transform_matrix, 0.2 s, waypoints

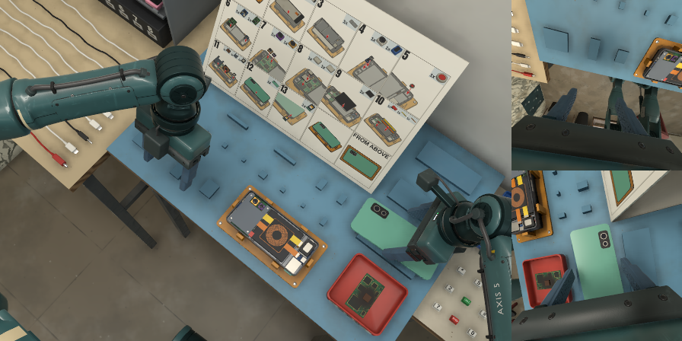R 570 -51 38, -13 34 -93, 99 4 -12, 84. L 384 321 123, -34 0 -94, -1 -100 0, 70. Base. Camera 260 39 861, 27 21 -94, 63 -78 1
right matrix: 0.000 0.992 -0.128 0.570 0.940 0.044 0.337 -0.051 0.340 -0.120 -0.933 0.038; gripper: 0.084
left matrix: 0.939 -0.007 -0.344 0.384 -0.006 -1.000 0.002 0.321 -0.344 0.000 -0.939 0.123; gripper: 0.070
base: 0.000 0.000 0.000

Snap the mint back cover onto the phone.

right matrix: 0.006 0.990 -0.144 0.569 0.942 0.043 0.333 -0.051 0.336 -0.138 -0.932 0.028
